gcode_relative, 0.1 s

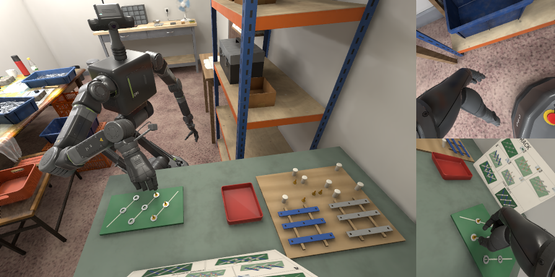R 453 -444 922, -1 0 -100, 87 -50 -1, 8, tips 15 30 125, 15 63 126, 7 44 74, -10 40 66, -22 39 59. L 102 400 347, -26 -48 -84, -57 -62 53, 96, tips 15 12 123, 21 -106 124, 4 -106 125, -13 -107 122, -28 -104 102. Base. Camera 828 -728 1472, -34 69 -65, 92 39 -6

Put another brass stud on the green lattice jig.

T1 G91 G1 X12.1 Y-8.1 Z0.2 A0.0 B0.0 C-1.5 S8.6
